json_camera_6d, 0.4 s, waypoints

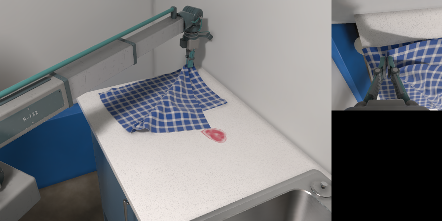R 109 -214 1598, -1 82 58, 42 53 -74, 2. Base. Camera 1726, 1 -82 -58
{"arm": {"position": [0.109, -0.214, 1.598], "rotation": [0.909, -0.235, 0.344, 0.416, 0.527, -0.741], "gripper": 0.002}, "base": [0.000, 0.000, 0.000]}

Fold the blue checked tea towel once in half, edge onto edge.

{"arm": {"position": [0.094, -0.207, 1.640], "rotation": [0.875, -0.274, 0.400, 0.485, 0.507, -0.713], "gripper": 0.000}, "base": [0.000, 0.000, 0.000]}
